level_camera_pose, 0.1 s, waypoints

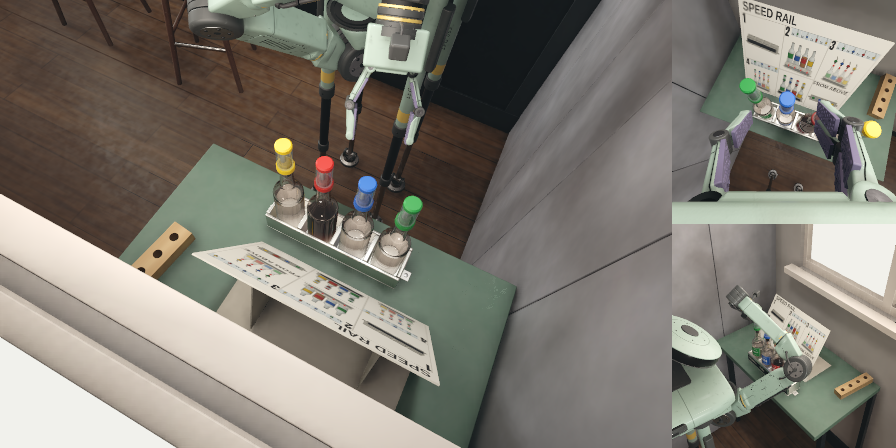R 96 478 398, -7 82 -57, -99 0 12, 80. Base. Camera 847, 5 90 44, 100 -5 0
R524620349493582443401500512080 B500500500

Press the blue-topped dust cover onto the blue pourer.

R525616353493582443401500512080
